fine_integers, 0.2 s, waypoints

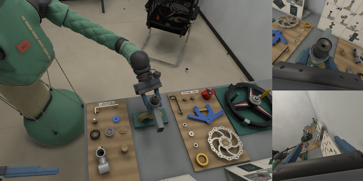R 699 -599 448, 91 34 -23, 30 -94 -16, 110. L 837 -168 131, 50 -60 -62, -77 -64 0, 47. Base. Camera 816 -568 772, -10 58 -81, 97 23 5
69891,-59855,44843,-22362,-2101,-17121,11000,83655,-16783,13098,23040,-10761,11078,4680,0,0,0

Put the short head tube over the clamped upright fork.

69874,-59865,44842,-22367,-2082,-17125,11000,83557,-16822,12604,23013,-10753,11095,3687,-1,4,0
